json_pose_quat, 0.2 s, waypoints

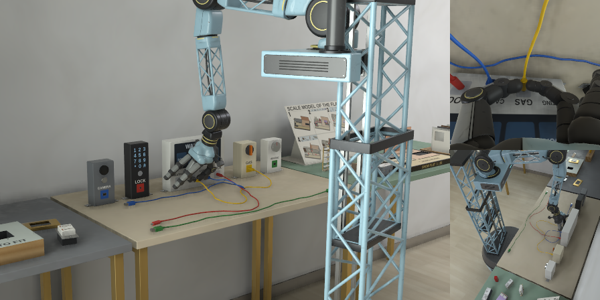R 650 -15 39, 41 -4 -91, 16 99 3, 5, tips 0 -17 157, 30 126 156, 0 11 161, -30 126 155. Base. Camera -911 1798 638, 60 -77 -20, -79 -62 1
{"arm": {"position": [0.650, -0.015, 0.039], "rotation": [0.208, 0.082, 0.975, 0.000], "gripper": 0.005, "thumb": [0.000, -0.017, 0.157], "index": [0.030, 0.126, 0.156], "middle": [0.000, 0.011, 0.161], "ring": [-0.030, 0.126, 0.155]}, "base": [0.000, 0.000, 0.000]}

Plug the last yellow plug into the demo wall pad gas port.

{"arm": {"position": [0.656, -0.017, 0.040], "rotation": [0.210, 0.083, 0.974, -0.001], "gripper": 0.000, "thumb": [0.000, 0.004, 0.143], "index": [0.030, 0.125, 0.156], "middle": [0.000, -0.024, 0.132]}}
